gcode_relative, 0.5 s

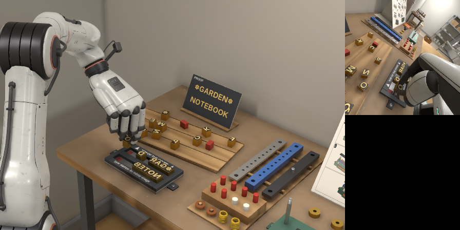R 534 167 70, 1 -3 -100, -4 -100 3, 5, tips 21 47 176, 22 83 178, 10 63 90, -14 60 80, -31 59 72. Base. Camera -347 -662 870, 68 52 -52, 62 -78 3

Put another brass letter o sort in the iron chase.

G91 G1 X-29.4 Y-19.5 Z-4.4 A0.0 B-0.1 C-0.4 S0.0
M100 (middle) 0.1 0.9 -0.6
